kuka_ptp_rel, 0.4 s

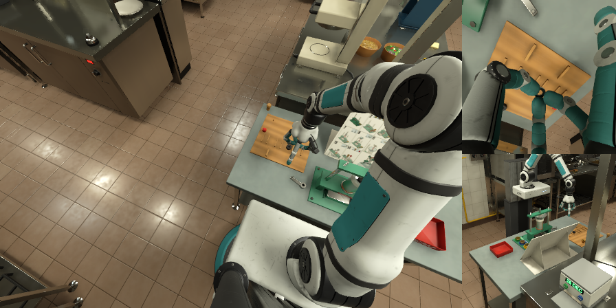R joints -15 23 118 0 39 -53, 502 123 198, 0 0 -100, 37 93 0, 10, tips 0 -12 133, 94 -30 143, 8 11 132, -8 11 132, -94 -30 142. Torso joints 722. Base. Camera 1 214 890, 43 19 -88, 41 -91 0

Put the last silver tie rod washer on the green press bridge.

PTP_REL {A1 8.93, A2 -9.97, A3 4.75, A4 0.32, A5 5.01, A6 -8.68}
GRIP(0.0)
